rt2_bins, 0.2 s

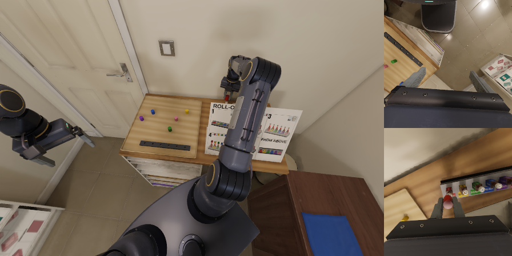R 445 -612 129, 0 0 -100, -87 -48 0, 22. L 413 166 324, 0 0 -100, 0 100 0, 110. Base. Head -35 55. Camera 31 -44 740, 47 -33 -82, -58 -82 0

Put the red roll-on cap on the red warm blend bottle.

0 125 127 122 127 129 136 254 128 128 128 128 128 128 0 128 128 128 128 128
